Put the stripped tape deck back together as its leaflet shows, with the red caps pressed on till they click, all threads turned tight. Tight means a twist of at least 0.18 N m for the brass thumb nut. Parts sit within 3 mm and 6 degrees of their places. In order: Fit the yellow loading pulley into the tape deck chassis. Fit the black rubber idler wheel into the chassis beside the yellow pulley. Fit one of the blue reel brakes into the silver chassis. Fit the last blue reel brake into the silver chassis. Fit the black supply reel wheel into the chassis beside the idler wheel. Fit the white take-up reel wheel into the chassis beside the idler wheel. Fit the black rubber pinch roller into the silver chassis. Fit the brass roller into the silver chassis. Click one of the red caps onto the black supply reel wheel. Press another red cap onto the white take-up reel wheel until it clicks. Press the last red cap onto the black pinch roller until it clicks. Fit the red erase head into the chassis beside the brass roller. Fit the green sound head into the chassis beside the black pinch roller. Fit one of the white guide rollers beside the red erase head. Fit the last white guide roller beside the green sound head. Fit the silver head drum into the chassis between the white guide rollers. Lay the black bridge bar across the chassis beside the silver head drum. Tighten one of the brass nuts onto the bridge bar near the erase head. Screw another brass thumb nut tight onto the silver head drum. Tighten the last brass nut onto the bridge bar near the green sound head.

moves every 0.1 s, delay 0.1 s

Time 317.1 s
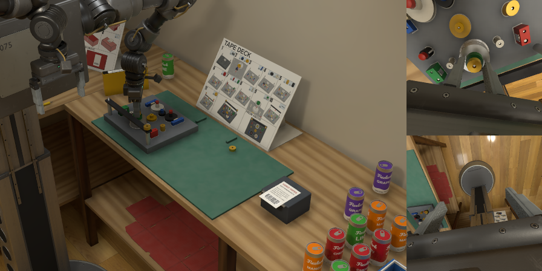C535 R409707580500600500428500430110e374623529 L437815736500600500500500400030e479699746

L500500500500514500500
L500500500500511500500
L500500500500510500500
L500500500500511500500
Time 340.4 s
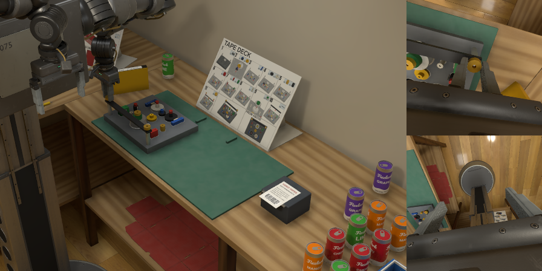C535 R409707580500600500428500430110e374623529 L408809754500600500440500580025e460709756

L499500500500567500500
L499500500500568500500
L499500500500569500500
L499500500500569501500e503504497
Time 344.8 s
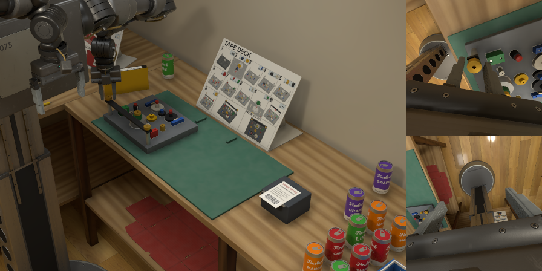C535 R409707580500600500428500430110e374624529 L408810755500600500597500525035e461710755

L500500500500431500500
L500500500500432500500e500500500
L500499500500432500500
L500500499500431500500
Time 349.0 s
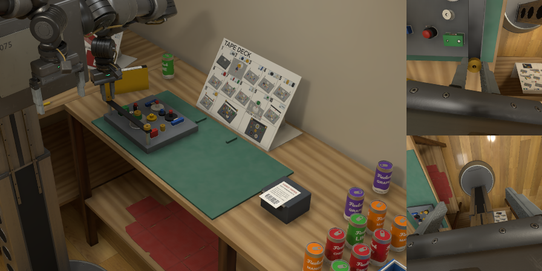C535 R409707580500600500428500430110e374623529 L408810755500600500412500452023e462713753

hold
hold
hold
L500500500500494500511
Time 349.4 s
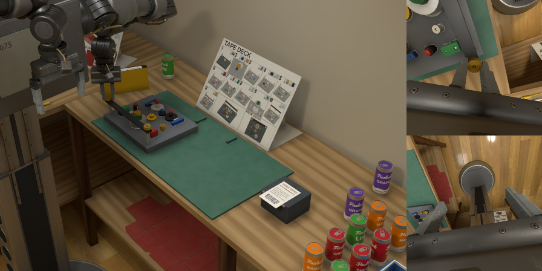C535 R409707580500600500428500430110e374623529 L408810755500600500401500489023e462713753

L500500500500486500500
L500500500500467500500
L500500500500450500500e500501500
L499499500500439500500
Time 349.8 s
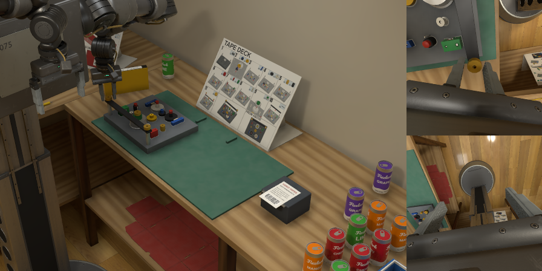C535 R409707580500600500428500430110e374623529 L408810755500600500404500471034e462713753

L499500500500436500500
L500499500500436500500
L500500500500436500500
L500500500501436500500
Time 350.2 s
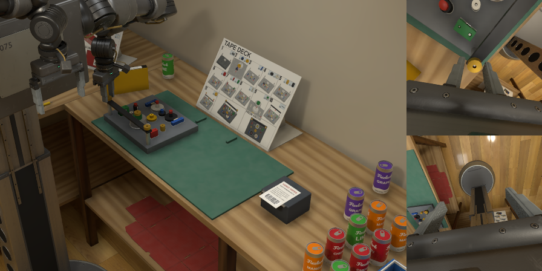C535 R409707580500600500428500430110e374624529 L408810755500600500464500407034e462713754

L499500500501436500500
L500500499500436500500
L500499500500437500500e500499500
L500500500500437500500
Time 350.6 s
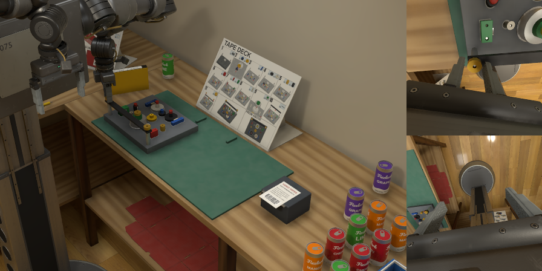C535 R409707580500600500428500430110e374624529 L408810754500600500545500411034e461712755

L500500500500436500500
L500500500500436500500
L500500500500436500500
L500500500501436500500
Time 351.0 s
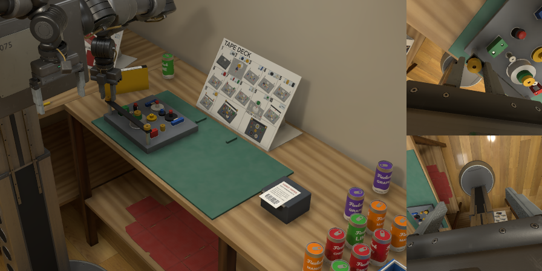C535 R409707580500600500428500430110e374623529 L408810755500600500597500474034e461711755

L500500500500436500500e501500500
L500500500500436500500
L500500500500436500500
L500500500500436500500
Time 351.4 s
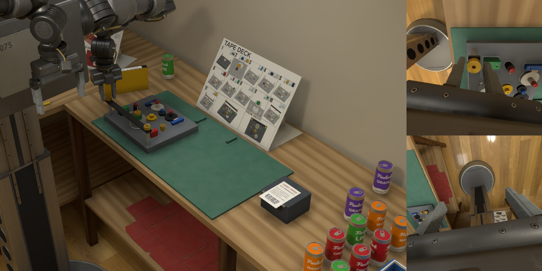C535 R409707580500600500428500430110e374624529 L408810755500600500584500554034e461711755

L500499500500436500500
L500499500500437500500
L499500499500439500500
L499500500500460500500
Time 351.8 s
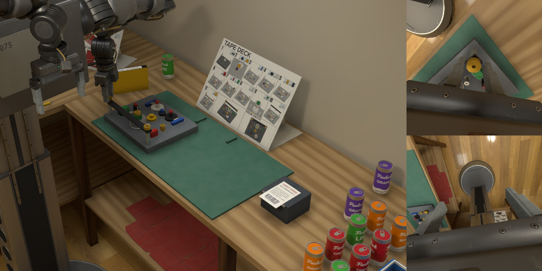C535 R409707580500600500428500430110e374624529 L408810755500600500517500599034e460709756

L500500500500481500500
hold
hold
hold
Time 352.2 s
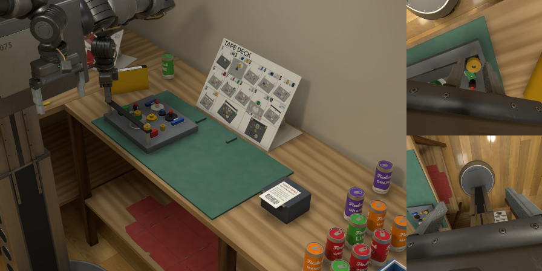C535 R409707580500600500428500430110e374624529 L408810755500600500490500600034e460709756

L500500499500502500466
L499500499500504500500
L499500500500509500500
L499500500500516500500
L499500500500535500500
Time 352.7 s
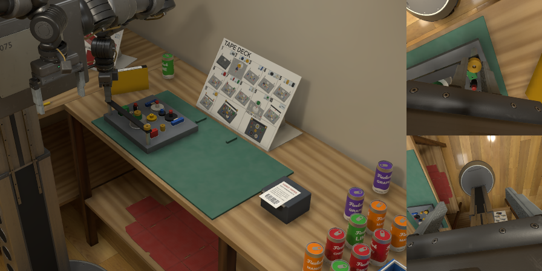C535 R409707580500600500428500430110e374624529 L408810754500600500494500600024e460709756

L499500500500552500500e502504498
L500500500500564500500
L500500500500566500500
L500500500500567500500
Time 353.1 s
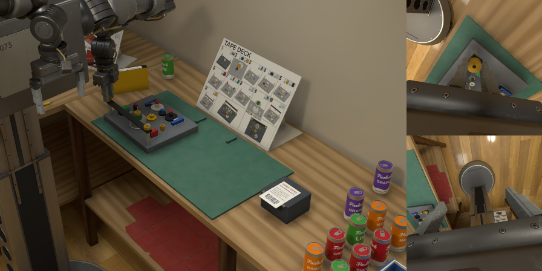C535 R409707580500600500428500430110e374623529 L408810754500600500551500586023e460710755

L500500500500568500500
L500500500500567500500
L500500500500566500500
L500500500500567500500e503505497
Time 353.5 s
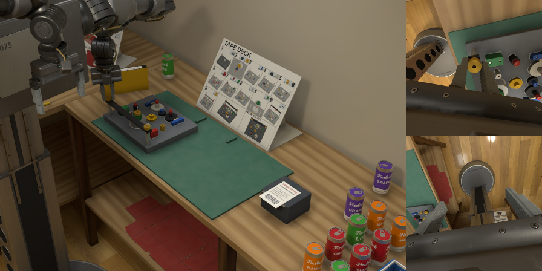C535 R409707580500600500428500430110e374623529 L408810754500600500599500515023e460710755

L500500500500567500500
L500500500500567500500
L500500500500566500500
L500500500500567500500
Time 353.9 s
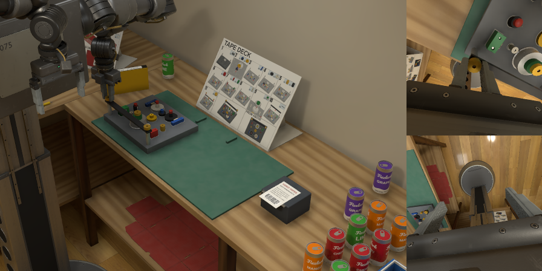C535 R409707580500600500428500430110e374624529 L408810754500600500582500443023e461712754

L500500500500567500500
L500500500500567500500
L500500500500565500500
L500500500500555500500
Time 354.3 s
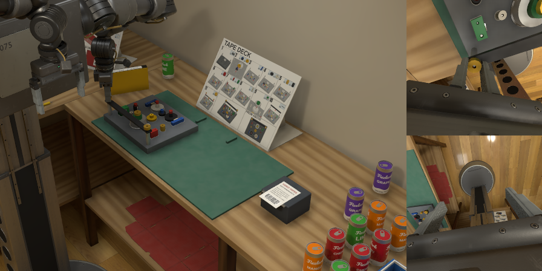C535 R409707580500600500428500430110e374624529 L408810754500600500499500400023e461712754

L500500500500541500500
L500500500500523500500
hold
hold
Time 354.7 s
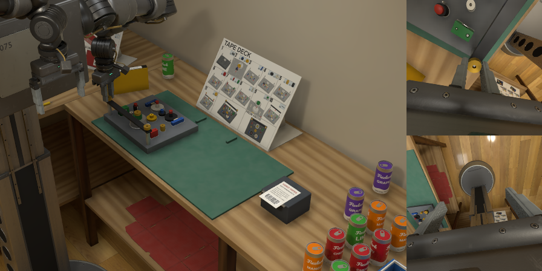C535 R409707580500600500428500430110e374624529 L408810754500600500445500417023e462712754

hold
L500500500500512500500
L500500500500523500500
L500500500500531500500e501504498
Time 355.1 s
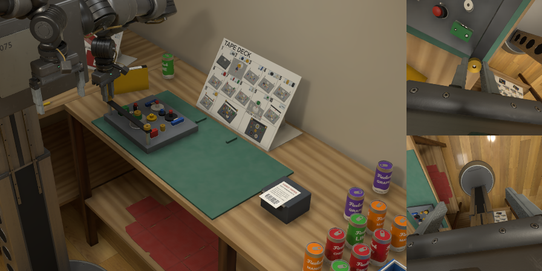C535 R409707580500600500428500430110e374624529 L408810754500600500440500420023e462713754

L500500500500530500500
L500500500500520500500
L500500500500509500500
L500500500500502500500
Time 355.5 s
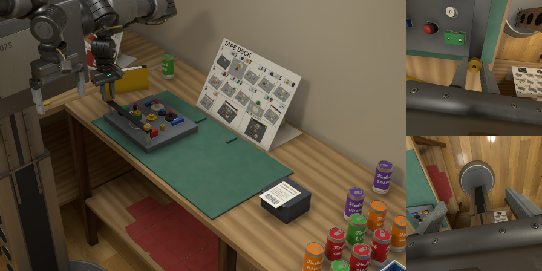C535 R409707580500600500428500430110e374624529 L408810754500600500417500445023e462714753

hold
hold
L500500500500510500500
L500500500500519500500
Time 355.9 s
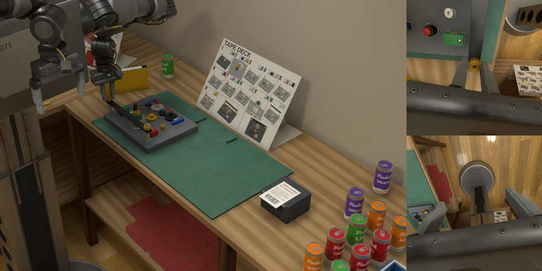C535 R409707580500600500428500430110e374624529 L408810754500600500414500448023e462713753

L500500500500526500500
L500500500500525500500
L500500500500518500500
hold
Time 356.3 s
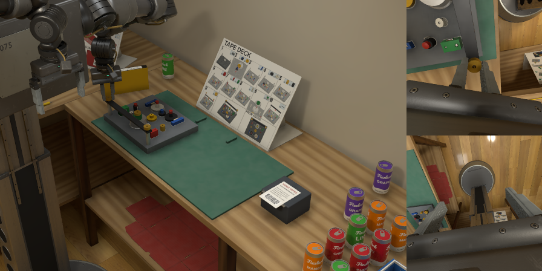C535 R409707580500600500428500430110e374624529 L408810754500600500403500476023e462714753

hold
hold
L500500500500501500527
hold
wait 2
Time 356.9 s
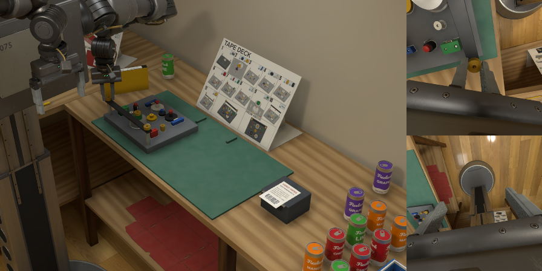C535 R409707580500600500428500430110e374624529 L408810755500600500402500480026e462714753

hold
hold
L500490500
L499474500
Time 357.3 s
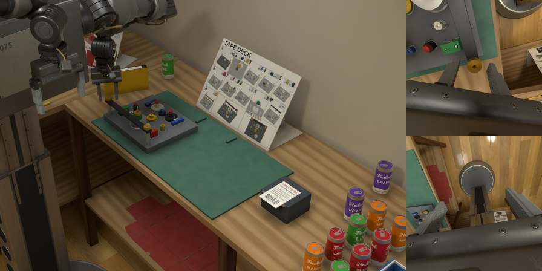C535 R409707580500600500428500430110e374624529 L408810755500600500402500481050e462714753

L499456500
L499446500
L500448499
L500460500
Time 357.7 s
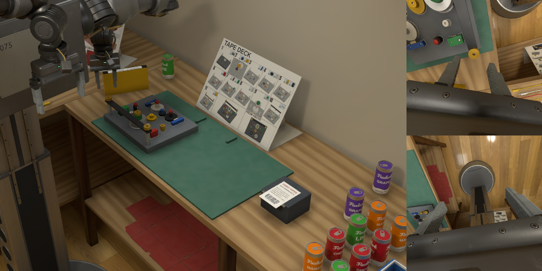C535 R409707580500600500428500430110e374624529 L408794755500600500402500481050e464707754

L500476500
L500489500
hold
hold
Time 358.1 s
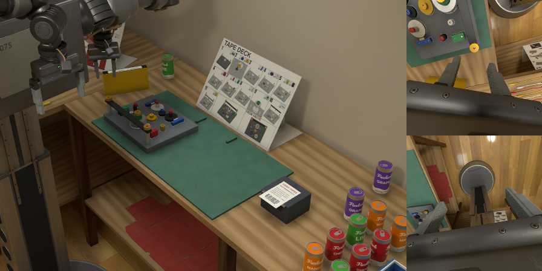C535 R409707580500600500428500430110e374624529 L408785754500600500402500481050e465702755

hold
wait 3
L499500500
hold
hold
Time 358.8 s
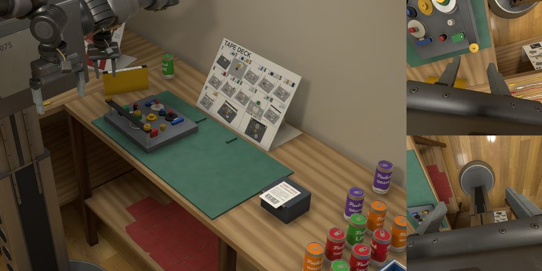C535 R409707580500600500428500430110e374624529 L408785754500600500402500481050e465702755

hold
hold
hold
hold
